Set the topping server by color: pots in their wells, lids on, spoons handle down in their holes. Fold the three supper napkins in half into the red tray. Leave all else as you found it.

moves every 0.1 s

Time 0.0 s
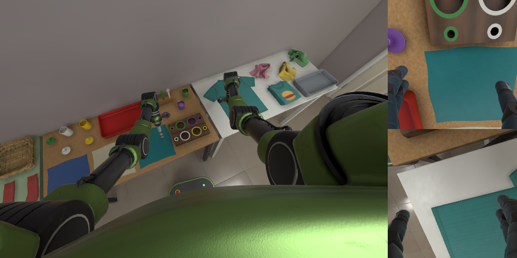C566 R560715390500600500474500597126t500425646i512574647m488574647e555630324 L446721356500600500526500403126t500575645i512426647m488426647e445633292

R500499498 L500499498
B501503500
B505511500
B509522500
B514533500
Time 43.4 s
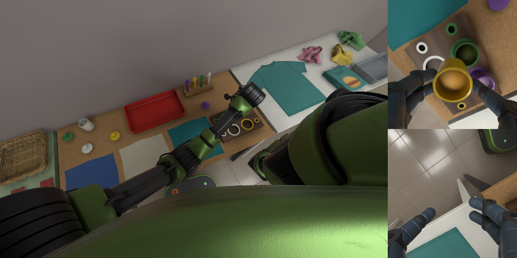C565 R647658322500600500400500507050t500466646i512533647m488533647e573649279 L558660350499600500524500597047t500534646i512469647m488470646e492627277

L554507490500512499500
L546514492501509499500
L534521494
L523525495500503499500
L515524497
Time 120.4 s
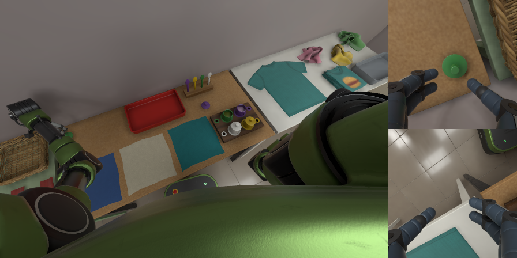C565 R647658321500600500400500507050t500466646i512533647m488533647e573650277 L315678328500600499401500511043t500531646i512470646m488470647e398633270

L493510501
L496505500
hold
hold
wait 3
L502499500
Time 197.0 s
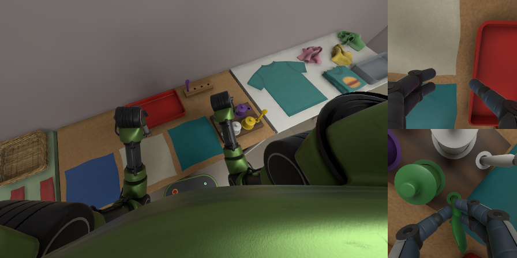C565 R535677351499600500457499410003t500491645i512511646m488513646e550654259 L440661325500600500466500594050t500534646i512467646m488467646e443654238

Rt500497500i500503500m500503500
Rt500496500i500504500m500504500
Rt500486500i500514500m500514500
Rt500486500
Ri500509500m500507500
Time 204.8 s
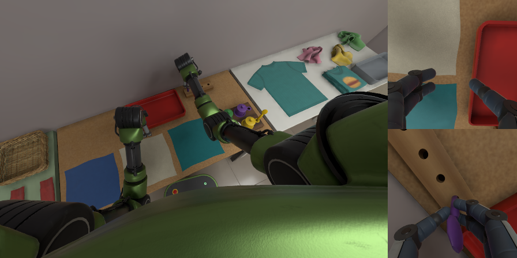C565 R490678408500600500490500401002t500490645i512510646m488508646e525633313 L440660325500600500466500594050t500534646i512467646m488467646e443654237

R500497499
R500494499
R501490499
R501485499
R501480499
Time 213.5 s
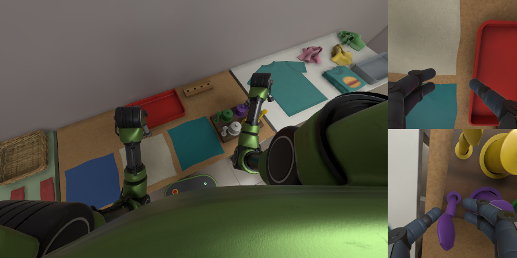C565 R587677373500600500422500437032t500475645i512524646m488525646e555651283 L440660325500600500466500594052t500535646i512466647m488466647e443654237

Lt500523503i500474503m500474503
Lt500535500i500465500m500465500
Lt500528498i500474498m500474498
Lt500520496i500482496m500482496
hold
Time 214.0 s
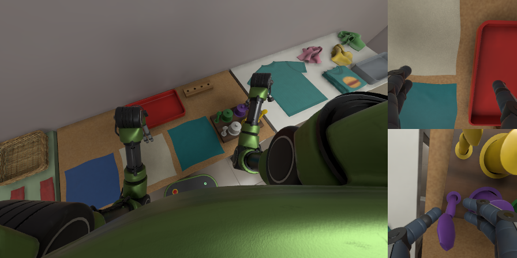C565 R587677373500600500422500437032t500475645i512524646m488525646e555651283 L440660325500600500466500594126t500573646i512429647m488429647e443654237

Li500495499m500495499
hold
R500497499t500495500i500505500m500504500 Lt500499500
R501496500 L500499499t500499500i500501500m500501500
R502493501t500494500i500506500m500506500 L501499500t500497501i500502501m500502501
R503492501 L502499500t500494502i500505501m500505501
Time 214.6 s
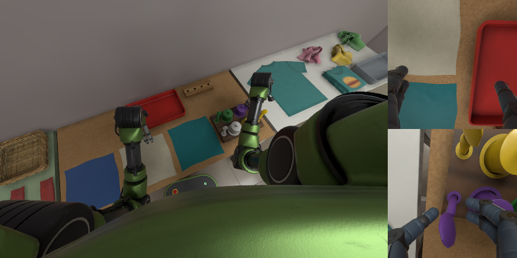C565 R587676373500600500422500437041t500470645i512528646m488528646e555651284 L440660325500600500466500594126t500574646i512427647m488427647e443654237

R502491501 L504500500t500499500i500501500m500501500
R501490500 L505500500t500497501i500502501m500502501
R500486500 L506500501500501500500t500500499i500501499m500501499
R499480499 L506500502t500497499i500503499m500503499
R496472502t500499500i500502500m500501500 L507500502500501500500
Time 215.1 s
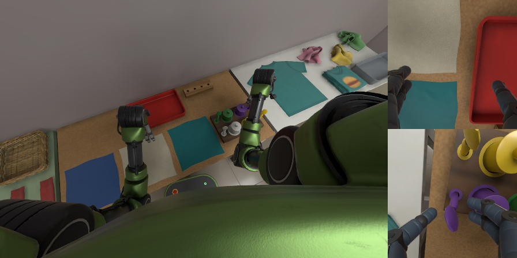C565 R587671374500600500422500437045t500468645i512530646m488531646e556650286 L442660326500600500467500594122t500570646i512431647m488431647e443654238

R492465507 L508500502500501500500t500497499i500503499m500503499
R484461511500498500500t500497500i500503500m500503500 L508500502t500496500i500504500m500504500
R474462511500495500500 L508500502500502500500t500495500i500505500m500505500
R462470505500490500500 L508499502t500495500i500505500m500505500
R452481497500484500500 L508499502t500495500i500505500m500505500
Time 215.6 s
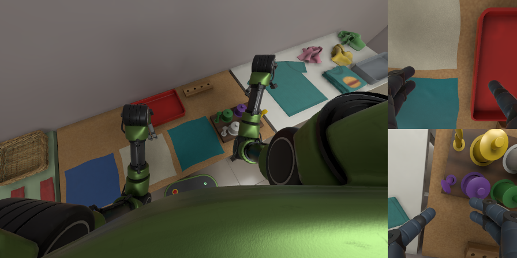C565 R580656379500600500426500433051t500466645i512533646m488533646e556647296 L447660329500600500469500595109t500563646i512437647m488437647e445653241

R446491489500480500500 L508499501500501500500t500495500i500505500m500505500
R444497485500478500500 L508499501t500495500i500505500m500505500
R443498484500478500500 L508499502500502500500t500495500i500505500m500505500
R443499484500478500500 L508499502t500495500i500505500m500505500
R443499485500478500500 L508500502t500495500i500505500m500505500
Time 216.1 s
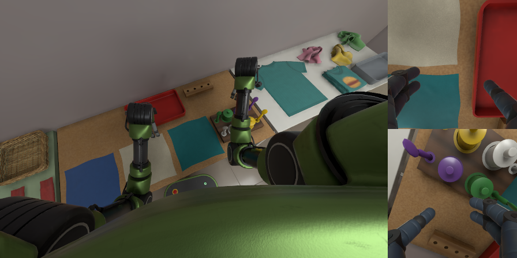C565 R556654373501600500449501414051t500465645i512533646m488534646e549650288 L450660328500600500471500596095t500556646i512444647m488444647e444654241

R444499484500478500500 L508500502500501500500t500495500i500505500m500505500
R446500480500478501500 L508500502500501500500t500495500i500505500m500505500
R448500474500478501500 L508500502500501500500t500495500i500505500m500505500
R451501469500479501500 L508499502500501500500t500495500i500510500m500505500
R453501465500479500500 L508499502500502500500t500495500i500505500m500505500
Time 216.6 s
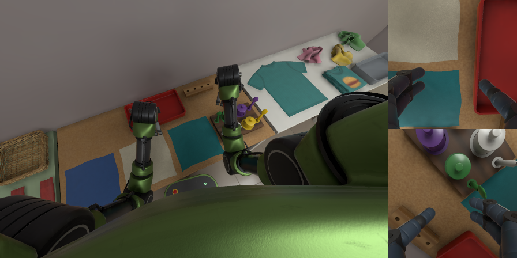C565 R535655365501600501477501403051t500465645i512533646m488534646e545652280 L453661329500600500472500596082t500549646i512451647m488451646e445654243

R454502463500480500500 L508499502t500495500i500505500m500511500
R454503463499479501500 L508500502t500495500i500505500m500505500
R456506465499480501500 L508500502500501500500t500495500m500505500
R459509469499481501500 L508500502t500495500i500505500m500505500
R464511474500484501500 L507499501t500495500i500505500
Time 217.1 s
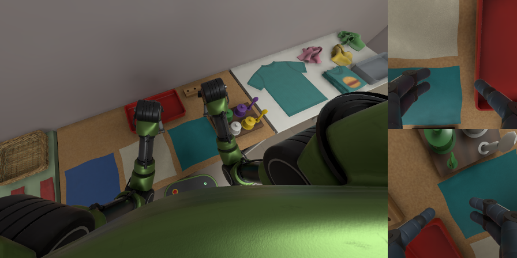C565 R514657349501600501510501400051t500465645i512533646m488534646e545653270 L457661331499600499474500597065t500542646i512460647m488460647e446653245

R470512480500487501500 L505499501501501500500t500495500i500505500m500505500
R477510485500490501500 L503499500t500495500i500505500m500504500
R484507490500493500500 L502500500i500503500
R491504493 Li500502500
Lt500496500i500503500m500503500
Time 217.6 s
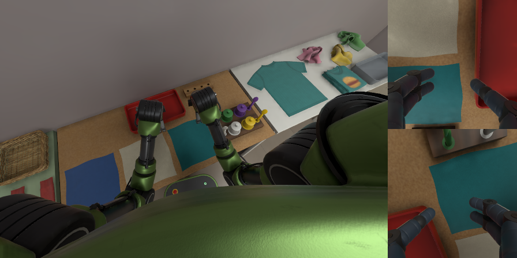C565 R505661343501600501524501403051t500465645i512533646m488534646e546654266 L458661332499600500475500597053t500536646i512465647m488465647e446653245

L501499499t500499500i500501500m500501500
hold
Lt500501500
Lt500501500
B500499501
B499491507
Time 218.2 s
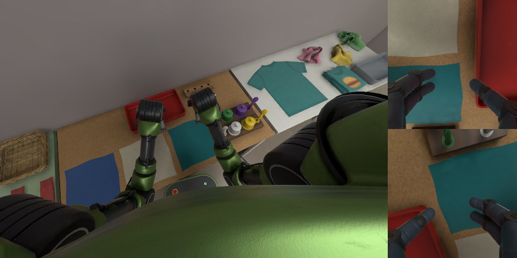C565 R504661343501600501524501403051t500465645i512533646m488534646e546654265 L458661332499600500475500597051t500535646i512466647m488466647e446653245

B498477518
B498461530
B498451538
B498448541
R501500500 B498452538
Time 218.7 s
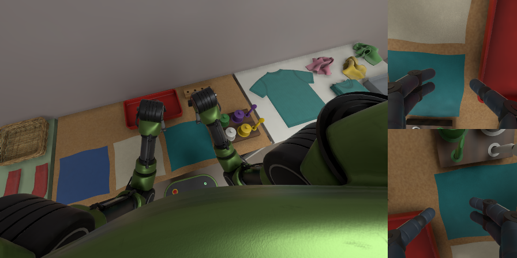C565 R504661345500600501524501403051t500465645i512533646m488534646e543654266 L458661333499600500475500597051t500535646i512466647m488466647e443654247

B498462530
B499478518
hold
hold
hold
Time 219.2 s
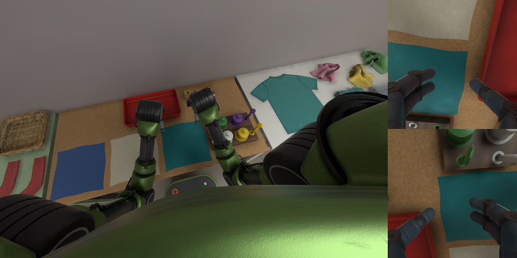C565 R502659344501600501524501403051t500465645i512533646m488534646e545652266 L456659332500600500475500597051t500535646i512466647m488466647e445651245

hold
hold
hold
hold
hold
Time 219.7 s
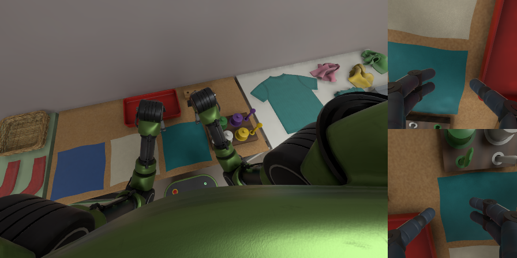C565 R503659344500600501524501403051t500465645i512533646m488534646e545652266 L457659332499600500475500597051t500535646i512466647m488466647e445651246

hold
hold
hold
hold
hold
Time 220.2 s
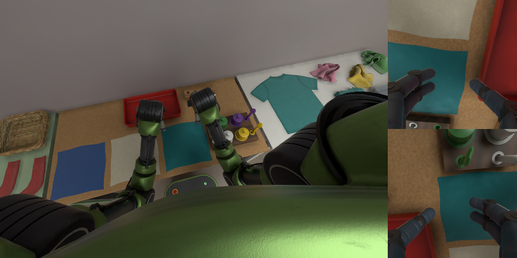C565 R503659344501600501524501403051t500465645i512533646m488534646e545652266 L457659333499600500475500597051t500535646i512466647m488466647e445651246

hold
R501500496 L501501497
R502502493500499500500 L502502493
R504505487 L504505487
R506508481500498500500 L506508482
R507510477500497500500 L507510478
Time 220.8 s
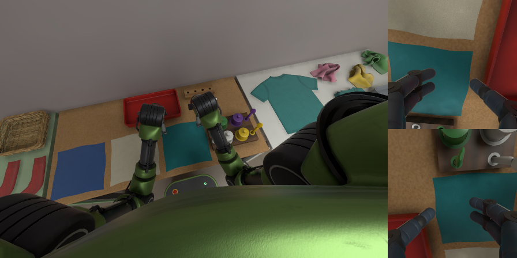C565 R505661340501600501525501403051t500465645i512533646m488534646e548652263 L459661328499600500475500597051t500535646i512466647m488466647e445652242

R508511474500497500500 L508511475500499500500
R508512473500497500500 L509512474500499499500
R508512473499497501500 L508514474
R508515475499497501500 L508516476
R507517477 L507518478
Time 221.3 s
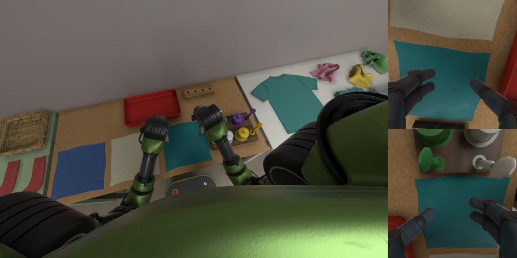C565 R508667329500600500530500405051t500465645i512533646m488534646e556652251 L462667318500600500474500597051t500535646i512466647m488466647e441652231

R506522481500498500500 L506522482
R504525485 L504525487
R503526490 L503526490
R502525493 L502525493
R501519496 L501519496
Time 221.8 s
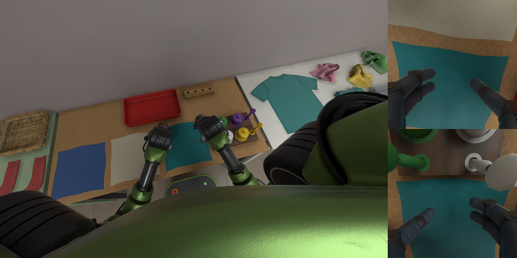C565 R509676325500600500531500405051t500465645i512533646m488534646e562650242 L464676314500600500474500597051t500535646i512466647m488466647e438652223

R501514497 L500513497
L500506498
R500503499 L500503499
hold
hold
hold
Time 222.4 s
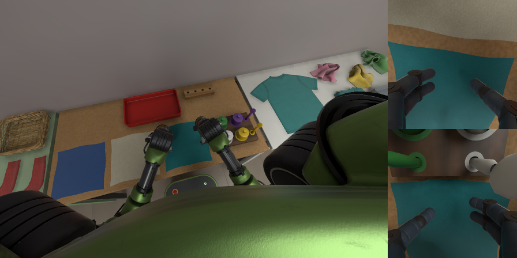C565 R509680324500600500531500405051t500465645i512533646m488534646e564649241 L464680313500600500474500597051t500535646i512466647m488466647e437651221

R500502499 L500502499
R500505499 L500505499
R500510499 L500510499
R500514499 L500514499
R500517499 L500517499
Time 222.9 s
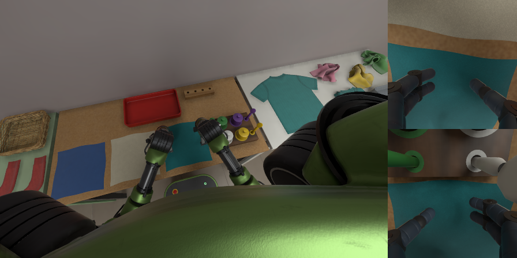C565 R509683324500600500531500405051t500465645i512533646m488534646e564649240 L464683313500600500474500597051t500535646i512466647m488466647e437651220

R500518499 L500518499
R500518499 L501517499
R500517499500499500500 L501517499500499500500
R500514499 L500514499
R500510500 L500511500
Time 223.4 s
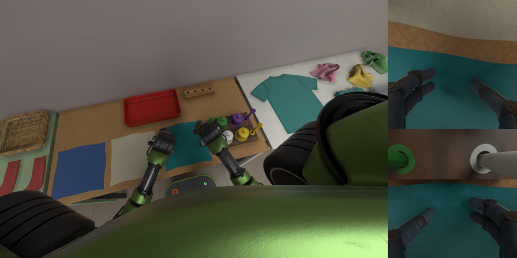C565 R509691324500600500532500405051t500465645i512533646m488534646e565648239 L464691313500600500473500596051t500535646i512466647m488466647e436651218

L500506500
R500502500
hold
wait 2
R500500499 L500500499
R500502499 L500502499
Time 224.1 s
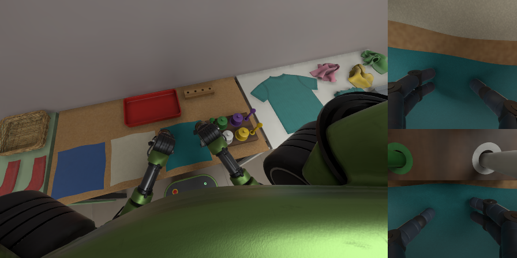C565 R509692324500600500532500405051t500465645i512533646m488534646e565648238 L464692313500600500473500596051t500535646i512466647m488466647e436651218

R500503499 L500503499
R500504499 L500504499
R500503499 L500504499
R501503499 L500504499
R500504500
